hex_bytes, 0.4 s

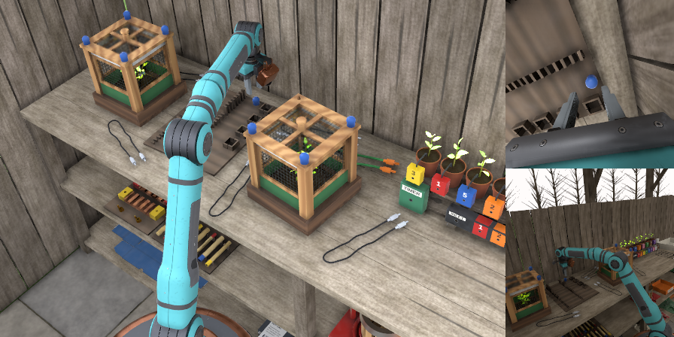R -111 1363 1864, 0 100 -1, 71 0 70, 40. Base. Camera 2298, -6 69 73, 100 9 0

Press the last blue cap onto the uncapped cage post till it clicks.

7F88007FE800800800A27800800800
